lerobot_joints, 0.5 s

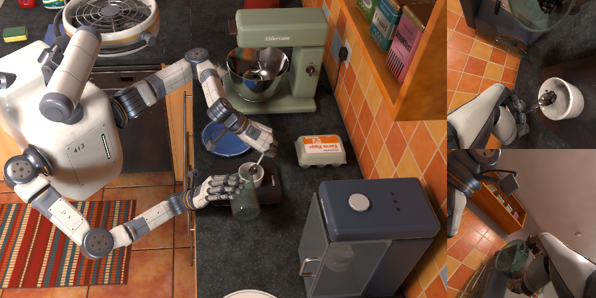R joints 56 -3 -90 78 -80 -70 123, 496 196 151, 88 47 5, 0 -11 99, 66, tips 17 6 124, 21 88 125, 4 88 125, -13 88 122, -28 83 109. L joints 127 86 -120 123 48 -78 37, 431 399 89, 6 46 -89, -99 -8 -11, 0, tips 18 -36 106, 19 -56 108, 5 -35 98, -10 -35 92, -21 -40 52. Torso joints 532. Camera 921 -368 1112, -44 50 -75, 75 66 1
{"right_j1.pos": 55.6, "right_j2.pos": -3.1, "right_j3.pos": -90.2, "right_j4.pos": 77.8, "right_j5.pos": -79.7, "right_j6.pos": -70.4, "right_j7.pos": 122.6, "right_grip.pos": 69, "right_thumb_x.pos": 17.3, "right_thumb_y.pos": 6.4, "right_thumb_z.pos": 124.5, "right_index_x.pos": 20.7, "right_index_y.pos": 87.7, "right_index_z.pos": 125.2, "right_middle_x.pos": 3.8, "right_middle_y.pos": 87.9, "right_middle_z.pos": 125.3, "right_ring_x.pos": -12.8, "right_ring_y.pos": 87.8, "right_ring_z.pos": 121.6, "right_little_x.pos": -27.8, "right_little_y.pos": 83.4, "right_little_z.pos": 109.1, "left_j1.pos": 126.5, "left_j2.pos": 86.0, "left_j3.pos": -119.6, "left_j4.pos": 123.1, "left_j5.pos": 48.5, "left_j6.pos": -77.6, "left_j7.pos": 37.3, "left_grip.pos": 0, "left_thumb_x.pos": 18.0, "left_thumb_y.pos": -35.7, "left_thumb_z.pos": 105.9, "left_index_x.pos": 19.0, "left_index_y.pos": -55.5, "left_index_z.pos": 108.4, "left_middle_x.pos": 5.5, "left_middle_y.pos": -35.2, "left_middle_z.pos": 98.4, "left_ring_x.pos": -9.6, "left_ring_y.pos": -34.9, "left_ring_z.pos": 92.4, "left_little_x.pos": -21.5, "left_little_y.pos": -40.3, "left_little_z.pos": 52.0, "t1.pos": 531.8}

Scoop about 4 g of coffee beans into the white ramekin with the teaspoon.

{"right_j1.pos": 55.7, "right_j2.pos": -3.0, "right_j3.pos": -90.2, "right_j4.pos": 77.9, "right_j5.pos": -79.7, "right_j6.pos": -70.4, "right_j7.pos": 122.5, "right_grip.pos": 54, "right_thumb_x.pos": 17.4, "right_thumb_y.pos": 39.2, "right_thumb_z.pos": 119.4, "right_index_x.pos": 20.5, "right_index_y.pos": 70.5, "right_index_z.pos": 124.3, "right_middle_x.pos": 3.9, "right_middle_y.pos": 79.4, "right_middle_z.pos": 124.4, "right_ring_x.pos": -11.9, "right_ring_y.pos": 83.8, "right_ring_z.pos": 121.6, "right_little_x.pos": -27.8, "right_little_y.pos": 83.4, "right_little_z.pos": 109.1, "left_j1.pos": 122.0, "left_j2.pos": 73.5, "left_j3.pos": -121.7, "left_j4.pos": 128.3, "left_j5.pos": 35.6, "left_j6.pos": -92.5, "left_j7.pos": 41.9, "left_grip.pos": 0, "left_thumb_x.pos": 18.4, "left_thumb_y.pos": -41.7, "left_thumb_z.pos": 102.8, "left_index_x.pos": 19.7, "left_index_y.pos": -50.9, "left_index_z.pos": 105.7, "left_middle_x.pos": 5.5, "left_middle_y.pos": -35.5, "left_middle_z.pos": 99.0, "left_ring_x.pos": -9.8, "left_ring_y.pos": -34.6, "left_ring_z.pos": 91.6, "left_little_x.pos": -20.9, "left_little_y.pos": -40.3, "left_little_z.pos": 52.7, "t1.pos": 531.9}
